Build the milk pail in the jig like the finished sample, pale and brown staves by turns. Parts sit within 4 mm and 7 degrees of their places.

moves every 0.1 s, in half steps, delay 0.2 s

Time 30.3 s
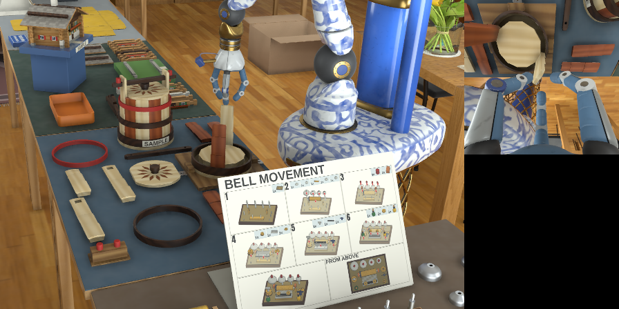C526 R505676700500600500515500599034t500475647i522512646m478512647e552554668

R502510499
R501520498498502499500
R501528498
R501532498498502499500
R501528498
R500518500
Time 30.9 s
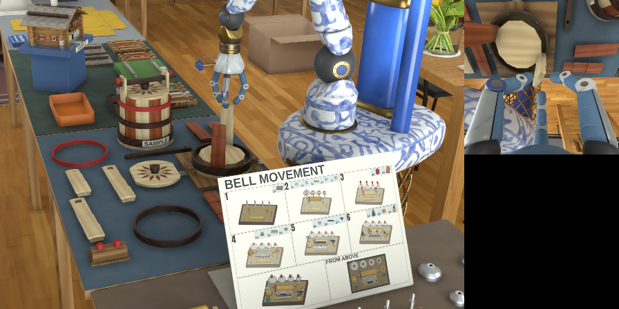C526 R505679700500600499516501599034t500475647i522512647m478512647e549555668

R500508500
hold
hold
Rt500503500i498499500m503499500
Rt500509500i493496500m508496500
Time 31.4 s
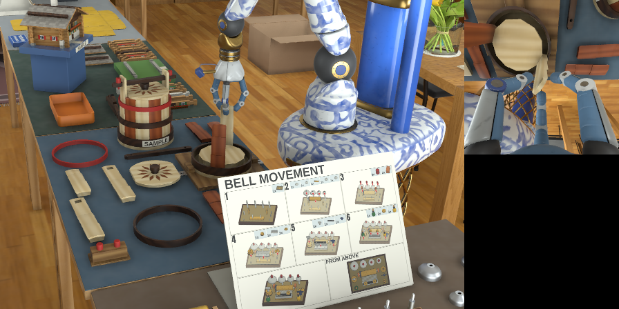C526 R506684699501600498516501599034t500475647i522512647m478512647e544557668

Rt500512500i490494500m511494500
Rt500511500i490494500m510494500
Rt500504498i495497498m505497498
Rt500507496i492495495m509495495
Rt500511494i488492492m512492492
hold
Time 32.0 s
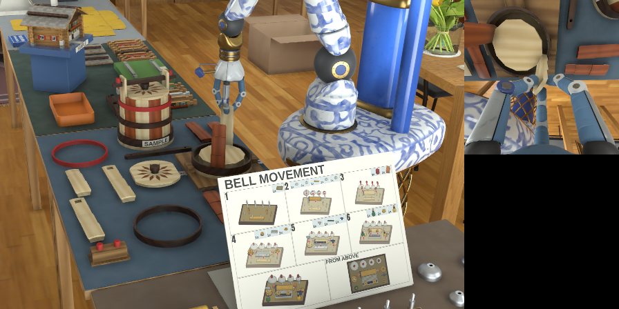C526 R506684699501600498516501599014t500486647i513508647m487508647e544557668

Rt500511495i493493496m508492495
Ri496493497m504492497
Ri497493497
Ri497492497
Rm503491496
R500498500
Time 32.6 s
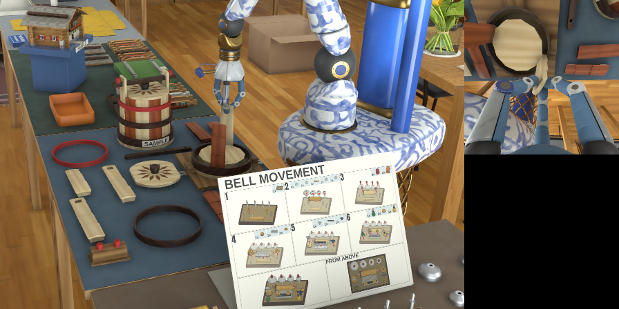C526 R506684699501600498516501599007t500486646i508507644m493507645e544557668

R500492500
R500484500i498492497m502491496
R499474498500492500500
R497466497500482500500
R492462494500460500500
